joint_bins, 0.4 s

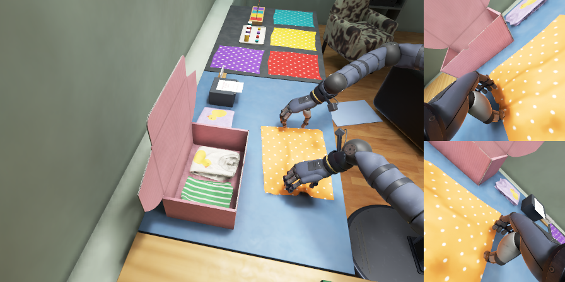R joints 67 40 -77 90 46 -63 51, 638 -179 841, -2 1 -100, 100 7 -2, 56, tips 15 11 124, 21 82 125, 4 82 126, -12 83 122, -27 85 109. L joints 75 31 -89 92 43 -70 72, 620 107 841, -2 0 -100, -100 -4 2, 56, tips 14 -11 124, 21 -82 126, 4 -83 126, -13 -83 122, -27 -85 109. Torso joints 652. Base. Camera 812 648 1588, 14 -66 -73, -98 -19 -1

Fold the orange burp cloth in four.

121 123 127 119 122 136 128 150 128 128 128 128 128 128 128 128 128 128 128 128 128 128 128 121 124 126 120 121 134 131 149 128 128 128 128 128 128 128 128 128 128 128 128 128 128 128 128 128 128 128
